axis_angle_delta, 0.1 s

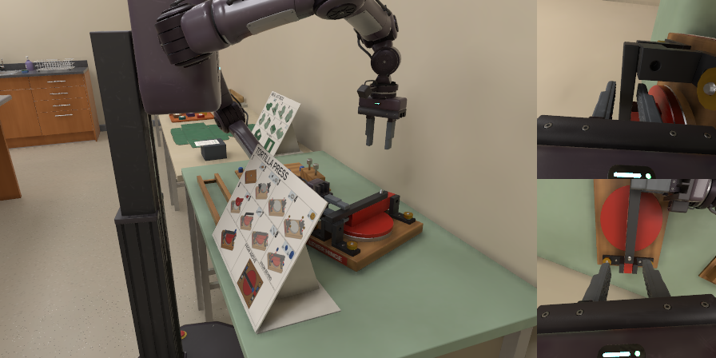R 543 -121 1098, -1 0 -100, -65 76 0, 42. L 440 -168 926, 51 -86 -3, -1 3 -100, 28. Base. Camera 118 -1068 1396, 13 92 -37, 99 -14 -2

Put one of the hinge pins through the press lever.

right position: 0.0 0.0 0.0
left position: -0.2 0.4 0.0; rotation: 0.97 0.07 -0.25 0.1
base: 0.0 0.0 0.0
